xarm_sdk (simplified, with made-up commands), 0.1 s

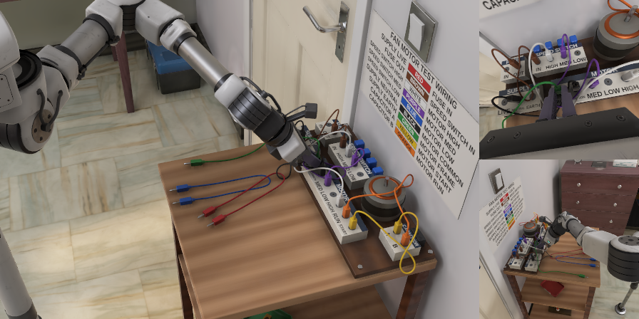R 775 -200 880, 62 -20 -76, -30 -95 0, 10. Base. Camera 80 -944 1802, 41 61 -68, 83 -56 -1
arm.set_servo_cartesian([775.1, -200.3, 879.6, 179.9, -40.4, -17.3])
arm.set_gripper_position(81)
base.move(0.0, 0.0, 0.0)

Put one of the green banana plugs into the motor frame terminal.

arm.set_servo_cartesian([775.1, -200.3, 877.7, 180.0, -40.0, -17.4])
arm.set_gripper_position(197)
